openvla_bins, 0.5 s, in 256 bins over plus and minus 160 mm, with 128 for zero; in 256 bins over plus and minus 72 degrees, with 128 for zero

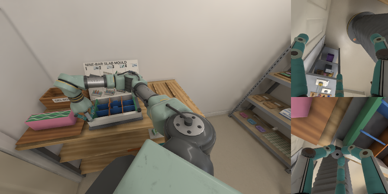R -329 123 568, 0 75 66, 98 -13 16, 18, tips 0 -20 145, 10 7 144, -14 13 145. L -405 316 16, 0 76 65, 52 -55 65, 142, tips 0 82 147, 71 -41 147, -71 -41 147. Base. Head -59 40. Camera 552, 0 -76 -65

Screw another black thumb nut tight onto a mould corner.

127 128 127 128 128 128 44 128 110 136 141 129 133 116 151 139 128 128 128 128 128 128 255 128 128 128 128 128 128 128 128 128 128 128 128 128 128
